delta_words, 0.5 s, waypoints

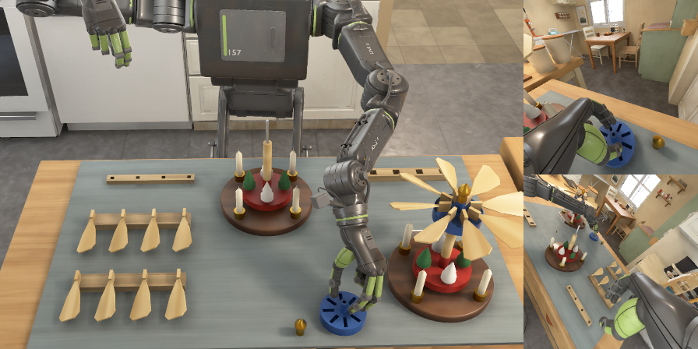R -302 698 1174, 1 100 0, 45 -1 -89, 32, tips 15 23 124, 24 70 125, 6 70 125, -10 40 66, -22 40 59. L 159 946 727, -35 86 -37, -73 0 69, 32, tips 15 -23 124, 23 -70 125, 6 -70 125, -10 -40 66, -21 -39 60. Base. Camera 1008, 0 66 75, 100 0 0

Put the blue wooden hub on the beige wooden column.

R right 0 open 1t500500500i500501500m500500500r500500500l500500500 L left 1 down 12 near 1 close 2t500497500i500502500m500502500r500500500l500500500 B500500500
